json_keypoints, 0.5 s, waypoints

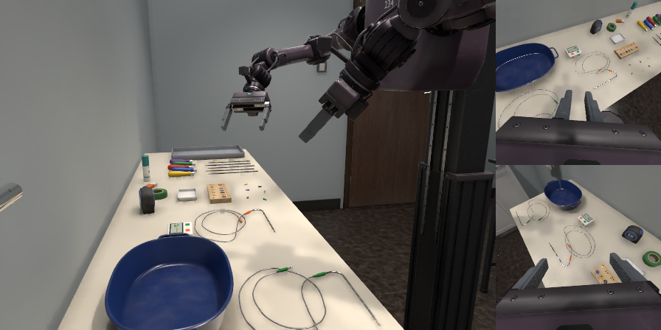R 458 -182 232, 36 65 -67, 85 -52 -5, 110. L 392 221 266, 51 -41 -75, -56 -83 7, 22. Camera 626 901 374, -16 -96 -23, -99 17 -1
{"right": {"points": [414.3, -260.2, 312.6, 402.4, -148.3, 235.4, 513.2, -216.2, 229.4]}, "left": {"points": [330.7, 270.3, 356.6, 380.5, 203.5, 267.7, 403.8, 238.2, 264.6]}}

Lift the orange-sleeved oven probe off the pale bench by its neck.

{"right": {"points": [414.6, -260.7, 312.4, 402.7, -148.8, 235.2, 513.5, -216.6, 229.3]}, "left": {"points": [340.3, 105.9, 261.5, 388.3, 47.0, 166.3, 410.5, 82.5, 164.7]}}
